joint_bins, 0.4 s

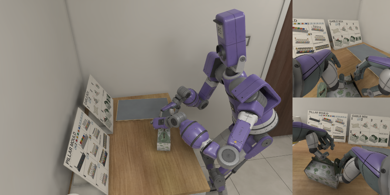R joints 36 13 -25 135 7 -91 57, 444 -40 106, 11 46 -88, 97 -23 0, 25, tips 16 26 124, 21 64 124, 4 67 126, -13 68 122. L joints 72 40 -53 114 55 -56 56, 497 5 129, -15 -56 -82, -97 26 0, 13, tips 17 -27 106, 17 -68 108, 6 -44 74, -10 -40 66. Torso joints 407. Base. Camera 683 949 948, -10 -84 -54, -99 13 -3

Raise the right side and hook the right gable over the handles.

131 128 125 126 127 128 131 71 128 128 128 128 130 128 128 128 128 128 128 128 128 127 128 126 128 128 128 36 128 129 129 128 128 128 128 128 128 128 128 128 128 128 128 128
